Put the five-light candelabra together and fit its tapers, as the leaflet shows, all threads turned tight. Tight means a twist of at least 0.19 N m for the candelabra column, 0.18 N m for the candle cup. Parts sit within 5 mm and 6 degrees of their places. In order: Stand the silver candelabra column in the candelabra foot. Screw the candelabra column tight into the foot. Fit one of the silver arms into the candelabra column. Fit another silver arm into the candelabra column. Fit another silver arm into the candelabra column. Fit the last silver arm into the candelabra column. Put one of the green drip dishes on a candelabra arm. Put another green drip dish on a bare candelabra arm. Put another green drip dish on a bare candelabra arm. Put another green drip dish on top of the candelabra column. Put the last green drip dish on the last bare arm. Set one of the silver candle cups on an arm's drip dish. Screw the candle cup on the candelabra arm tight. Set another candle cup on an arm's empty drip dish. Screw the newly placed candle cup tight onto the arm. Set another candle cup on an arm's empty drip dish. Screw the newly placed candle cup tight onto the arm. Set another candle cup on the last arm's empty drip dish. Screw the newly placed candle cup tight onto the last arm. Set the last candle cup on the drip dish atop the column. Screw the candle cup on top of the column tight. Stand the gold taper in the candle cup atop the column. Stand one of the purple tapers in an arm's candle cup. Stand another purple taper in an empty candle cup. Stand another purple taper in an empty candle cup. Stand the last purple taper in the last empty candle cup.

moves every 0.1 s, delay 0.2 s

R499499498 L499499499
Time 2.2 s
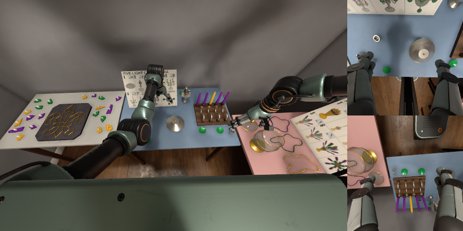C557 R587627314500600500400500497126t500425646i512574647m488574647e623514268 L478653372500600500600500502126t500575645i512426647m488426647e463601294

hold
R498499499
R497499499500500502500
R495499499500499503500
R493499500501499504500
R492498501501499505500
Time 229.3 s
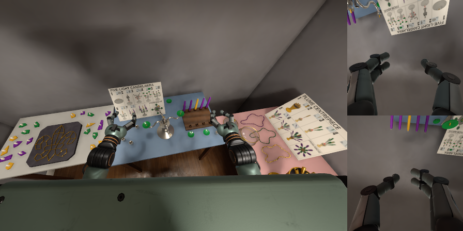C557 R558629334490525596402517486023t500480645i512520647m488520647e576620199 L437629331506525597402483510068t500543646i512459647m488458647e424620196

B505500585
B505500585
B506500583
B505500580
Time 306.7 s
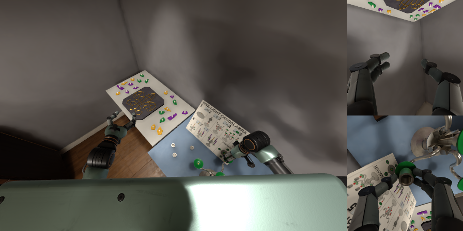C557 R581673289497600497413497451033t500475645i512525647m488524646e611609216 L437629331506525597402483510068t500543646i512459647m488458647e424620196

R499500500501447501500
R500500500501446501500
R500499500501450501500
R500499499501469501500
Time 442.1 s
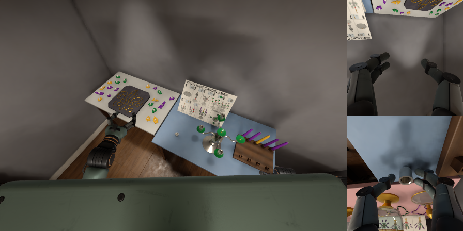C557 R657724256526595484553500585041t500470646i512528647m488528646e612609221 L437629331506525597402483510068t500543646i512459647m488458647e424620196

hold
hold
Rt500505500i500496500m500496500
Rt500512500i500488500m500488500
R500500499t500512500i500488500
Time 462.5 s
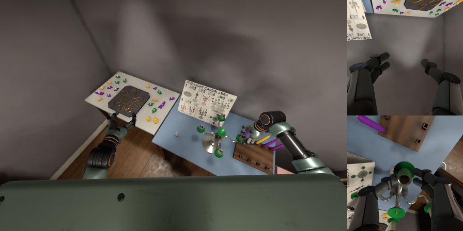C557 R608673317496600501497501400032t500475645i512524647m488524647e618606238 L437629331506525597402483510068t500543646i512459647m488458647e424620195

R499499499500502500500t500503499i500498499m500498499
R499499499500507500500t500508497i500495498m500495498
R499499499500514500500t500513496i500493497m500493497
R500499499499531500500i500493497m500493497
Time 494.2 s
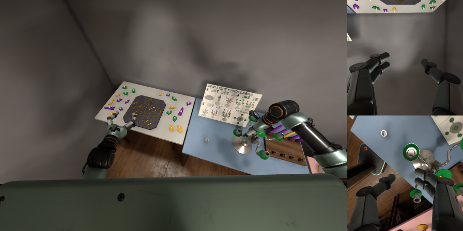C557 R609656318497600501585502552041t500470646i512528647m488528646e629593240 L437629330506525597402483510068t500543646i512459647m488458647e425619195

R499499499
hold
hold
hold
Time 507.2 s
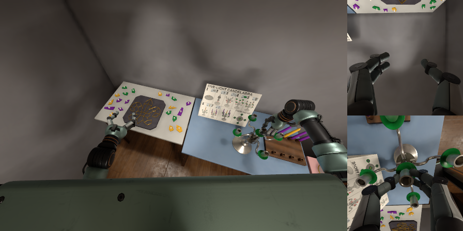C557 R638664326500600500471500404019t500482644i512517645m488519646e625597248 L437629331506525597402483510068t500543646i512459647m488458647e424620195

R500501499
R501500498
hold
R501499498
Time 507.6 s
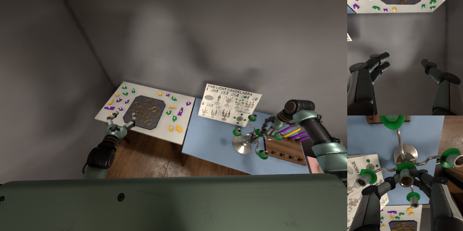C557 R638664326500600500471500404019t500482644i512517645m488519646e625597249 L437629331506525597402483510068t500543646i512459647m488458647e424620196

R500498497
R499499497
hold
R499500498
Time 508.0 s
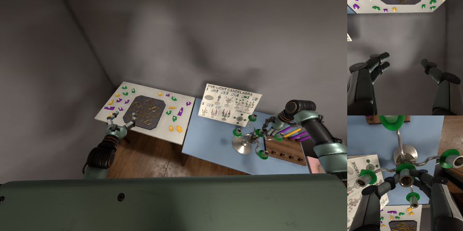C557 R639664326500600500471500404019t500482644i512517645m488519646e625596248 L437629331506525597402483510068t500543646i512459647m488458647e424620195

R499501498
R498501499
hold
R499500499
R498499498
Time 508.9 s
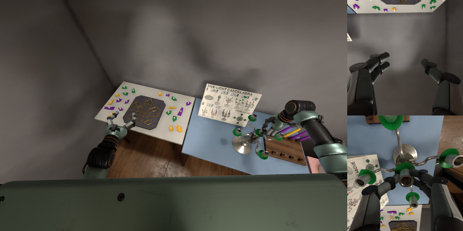C557 R638664326500600500471500404019t500482644i512517645m488519646e625596248 L437629331506525597402483510068t500543646i512459647m488458647e424620195

R498500499
R499501499
R499501499
R498501499
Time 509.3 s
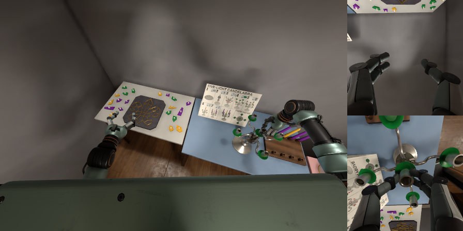C557 R638664326500600500471500404019t500482644i512517645m488519646e625596248 L437629331506525597402483510068t500543646i512459647m488458647e424620195

R498501499
R498501498t500519492i500489496m500480491
R498501499
R498502499
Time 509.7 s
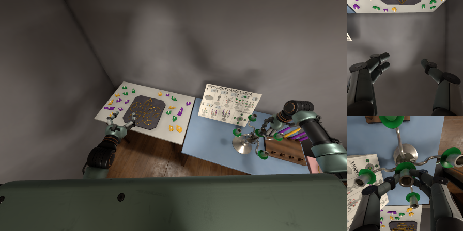C557 R638665326501600500471500404019t500482645i512516645m488519645e624597248 L437629331506525597402483510068t500543646i512459647m488458647e424620195

hold
hold
R499502499500500501500
R499501499
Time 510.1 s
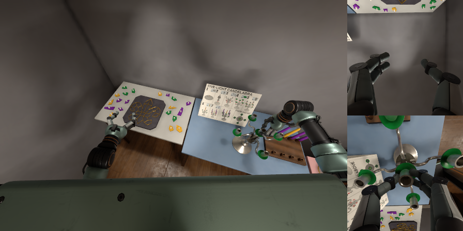C557 R638665326501600500471500404019t500482645i512516645m488519645e625597248 L437629331506525597402483510068t500543646i512459647m488458647e424620196

hold
R498501499
hold
R499501499
hold
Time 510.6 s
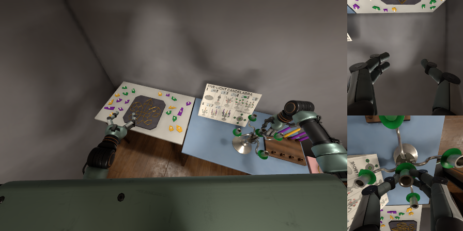C557 R638665326500600500471500404019t500482645i512516645m488519645e625597248 L437629331506525597402483510068t500543646i512459647m488458647e424620196

hold
R498500498
R498499499
hold
R498498500
hold
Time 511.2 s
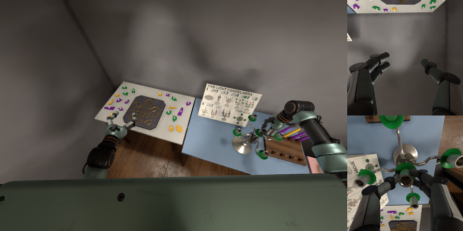C557 R638665326500600500471500404019t500482645i512516645m488519645e625597248 L437629331506525597402483510068t500543646i512459647m488458647e424620195

hold
R499497499
hold
R499499499
R499500499
R499501499
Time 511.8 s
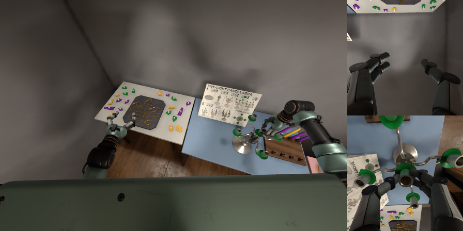C557 R638665326499600500471500404019t500482645i512516645m488519645e625597248 L437629331506525597402483510068t500543646i512459647m488458647e424620195

R499502499
hold
R500501499
R500500498
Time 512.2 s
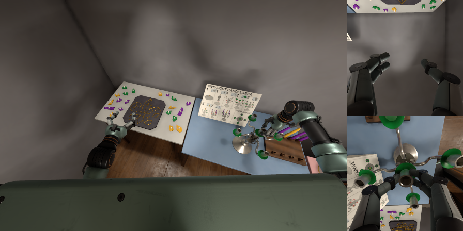C557 R638665326500600501471500404019t500482645i512516645m488519645e625597249 L437629331506525597402483510068t500543646i512459647m488458647e424620196

hold
R499499498
R499498497
R498499497
R498500497
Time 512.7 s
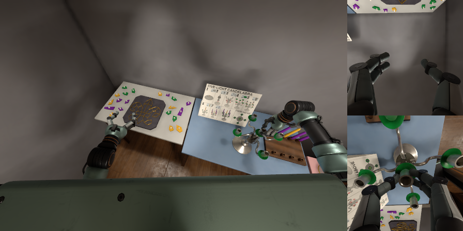C557 R638665326500600500471500404019t500482645i512516645m488519645e625597248 L437629331506525597402483510068t500543646i512459647m488458647e424620195

R498501497
hold
R499501497
R499502498
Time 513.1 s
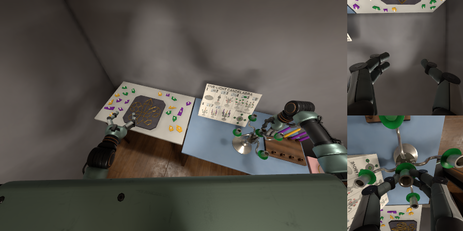C557 R638665326500600501471501404019t500482645i512516645m488519645e625596247 L437629331506525597402483510068t500543646i512459647m488458647e424620195

hold
R499502498
hold
R498501497
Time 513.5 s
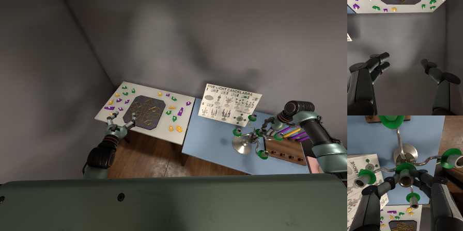C557 R638665326500600501471501404019t500482645i512516645m488519645e625597248 L437629331506525597402483510068t500543646i512459647m488458647e424620196

R497500498
hold
R496499498
R498499499
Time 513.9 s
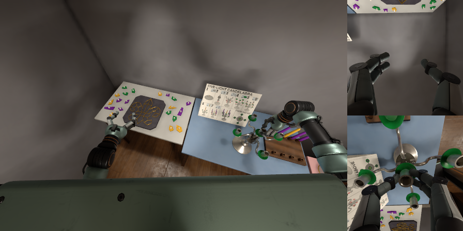C557 R638665326500600501471500404019t500482645i512516645m488519645e625597248 L437629331506525597402483510068t500543646i512459647m488458647e424620195

hold
R498500499
R498501499
hold
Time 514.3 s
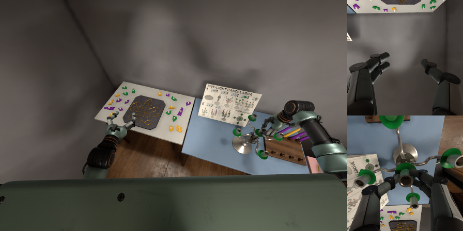C557 R638665326500600500471500404019t500482645i512516645m488519645e625597248 L437629331506525597402483510068t500543646i512459647m488458647e424620195

R498502499
R499502499
hold
R499501499
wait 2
R498499501
hold
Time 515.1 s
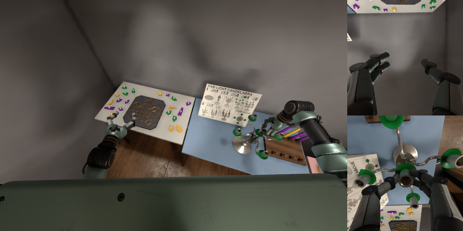C557 R638665326500600500471500404019t500482645i512516645m488519645e625597248 L437629331506525597402483510068t500543646i512459647m488458647e424620196

hold
R499498502
R499498501
R499499501
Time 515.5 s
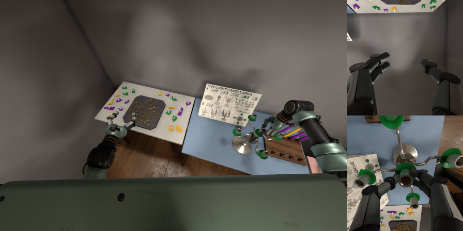C557 R638665326500600500471500404019t500482645i512516645m488519645e624597249 L437629331506525597402483510068t500543646i512459647m488458647e424620196

R499500500
R499501500
hold
R500501501
R500500502
R501499501
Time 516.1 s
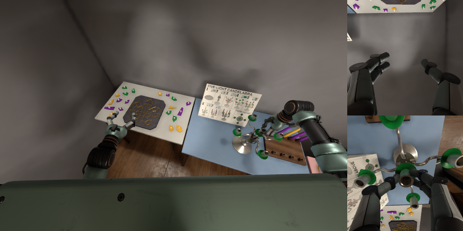C557 R638665327500600500471500404019t500482645i512516645m488519645e624597249 L437629331506525597402483510068t500543646i512459647m488458647e424620196

R500500500
hold
R500501500t500520491i500489497
hold
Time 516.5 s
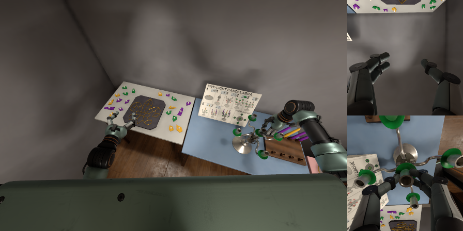C557 R638665327499600500471500404019t500482645i512517645m488519645e625597249 L437629331506525597402483510068t500543646i512459647m488458647e424620196

R500502499
R501501500
R502500499
Rm500481492
R502499499
R502499498
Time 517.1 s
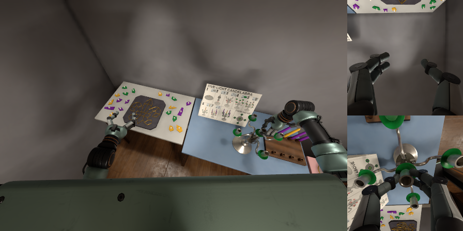C557 R639665326499600500471500404018t500482645i512516646m488519645e625597249 L437629331506525597402483510068t500543646i512459647m488458647e424620196

R501499498
R501500498
R500501498
hold
R501502498
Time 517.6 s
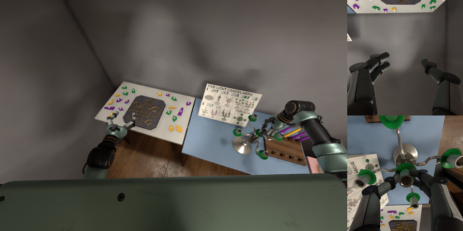C557 R639665326499600500471500404018t500482645i512516646m488519645e625597248 L437629331506525597402483510068t500543646i512459647m488458647e424620195

R501501497
R501500495
R500500497
R500501499t500520491m500482493
hold
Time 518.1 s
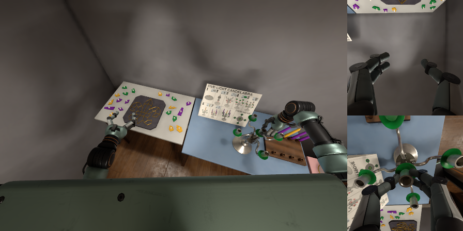C557 R639665326499600501471500404018t500482645i512516646m488519645e625596247 L437629331506525597402483510068t500543646i512459647m488458647e424620195

R500502498
hold
R500501498
R499500496
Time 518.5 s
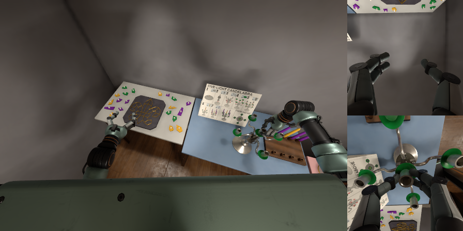C557 R639665326500600501471500404018t500482645i512516646m488519645e625597248 L437629331506525597402483510068t500543646i512459647m488458647e424620196

hold
R499500495
R498498495
R498499497
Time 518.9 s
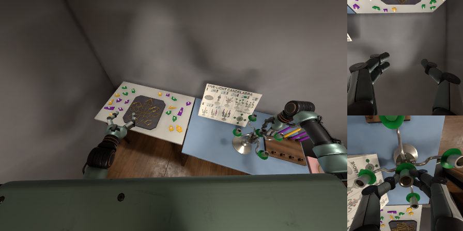C557 R638665326500600501471500404019t500482645i512516646m488519645e625596247 L437629331506525597402483510068t500543646i512459647m488458647e424620195

R498500498
R498501498
hold
R499502498
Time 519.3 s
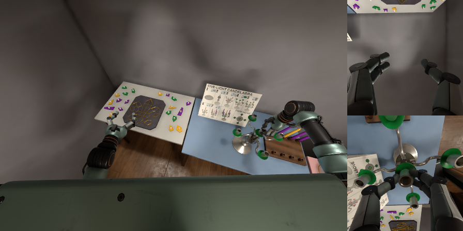C557 R638665326500600501471500404019t500481645i512516646m488518645e625596247 L437629331506525597402483510068t500543646i512459647m488458647e424619195

R498502498
R496500498
R496500497
R498501498
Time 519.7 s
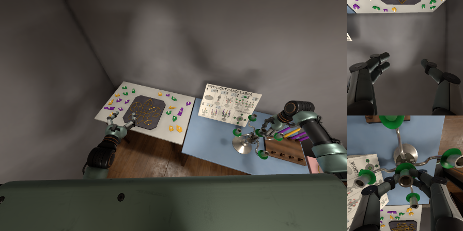C557 R638665326500600501471501404019t500481645i512516646m488518645e625597248 L437629331506525597402483510068t500543646i512459647m488458647e424620195

R499501498
hold
hold
R499502498
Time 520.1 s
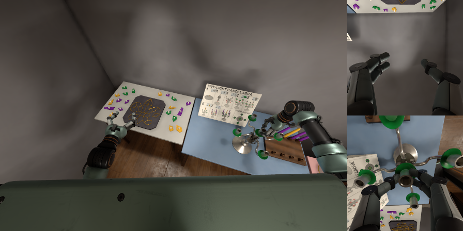C557 R638665326500600501471500404018t500481645i512516646m488518645e625597248 L437629331506525597402483510068t500543646i512459647m488458647e424620195

R498501498
R497500499
R496500499
R495499499m500483494
R496498500
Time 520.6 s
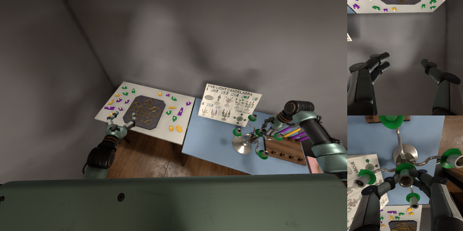C557 R638665326500600500471500404019t500481645i512516646m488519645e625597248 L437629331506525597402483510068t500543646i512459647m488458647e424620195

R498499500
R498500500
R498501500
hold
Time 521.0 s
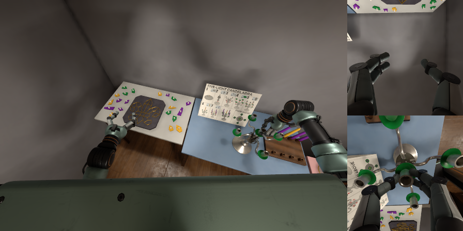C557 R638665326500600500471500404019t500482645i512516646m488519645e624597248 L436629331506525597402483510068t500543646i512459647m488458647e423620195

hold
R498500501
hold
hold
R499500500
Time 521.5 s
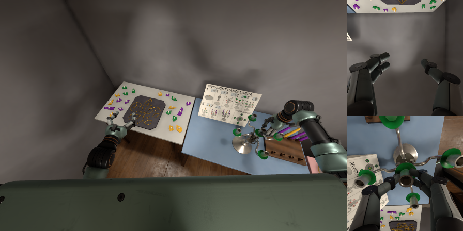C557 R638665326500600500471500404019t500482644i512516646m488519645e624597249 L437629331506525597402483510068t500543646i512459647m488458647e424620196

R499501500
Rt500519492m500483494
hold
R499500501
R498500503
R498499503
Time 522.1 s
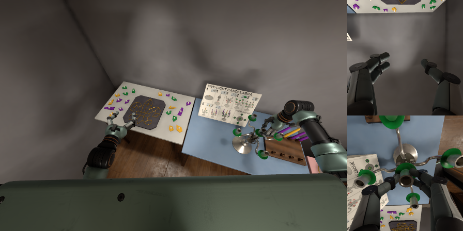C557 R638665326500600500471500404019t500482645i512516646m488519645e624597249 L437629331506525597402483510068t500543646i512459647m488458647e424620196

R499498502
R500498501
hold
Rt500517493i500489496
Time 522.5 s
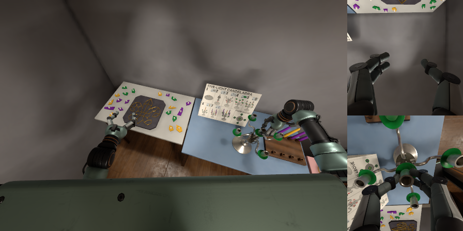C557 R638665327499600500471500404019t500483644i512517646m488520645e624598250 L437629331506525597402483510068t500543646i512459647m488458647e424620196

hold
hold
R500499500501506500500
R501500500501515500500
R501500500500531499500
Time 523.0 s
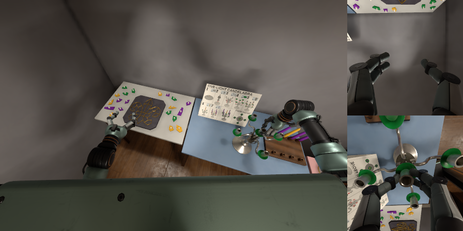C557 R638665327499600500471500404019t500482645i512517646m488520645e624597249 L437629331506525597402483510068t500543646i512459647m488458647e424620196

R500500499500547499500
R500500499500555499500
R500500498500557500500
R500500498500558500500
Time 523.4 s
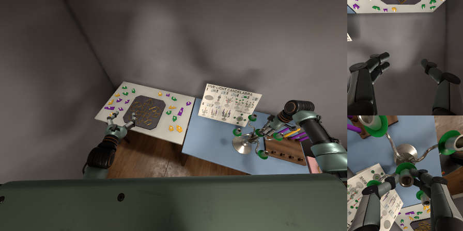C557 R639665326500600500434500425019t500482645i512517646m488520645e625597249 L437629331506525597402483510068t500543646i512459647m488458647e424620196

R499500498500559499500
R499500498500557499500
R498500499500558500500
R498500499499557500500
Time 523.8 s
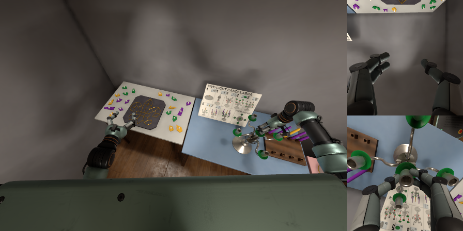C557 R638665325500600500400500497019t500482645i512517646m488520645e625597248 L437629331506525597402483510068t500543646i512459647m488458647e424620196

R498500499499558500500
R498500500500558500500
R498500500500556500500
R498500500499557500500
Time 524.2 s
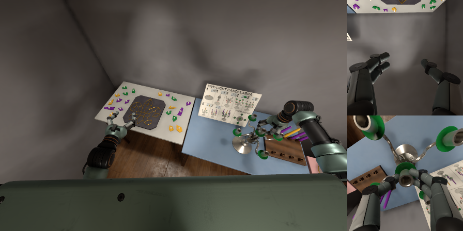C557 R638665325500600499431501573019t500482645i512517646m488520645e625597248 L437629331506525597402483510068t500543646i512459647m488458647e424620196

R498500501499558500500
R498500501500556499500
R498500501500557499500
R498500502500557500500
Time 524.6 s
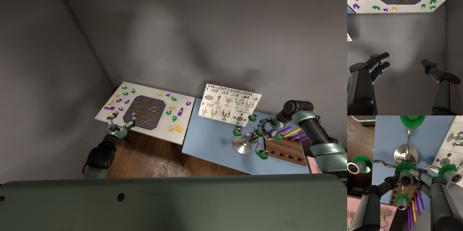C557 R637665326499600499506502600019t500482645i512516646m488519645e624598249 L437629331506525597402483510068t500543646i512459647m488458647e424620196

R499500502500558501500
R499500502500557500500
R499500502499558500500
R500500502499558500500
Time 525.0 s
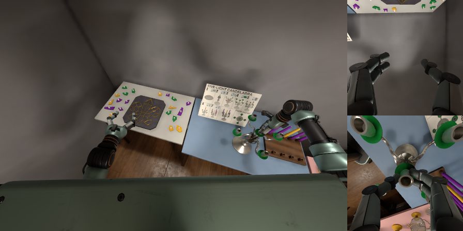C557 R637665326499600499583502555019t500482645i512516646m488519645e624598249 L437629331506525597402483510068t500543646i512459647m488458647e424620196

R500500502500557500500
R500500502500557500500i500490496m500484494
R501500502500557500500t500517493
R501500501500557500500
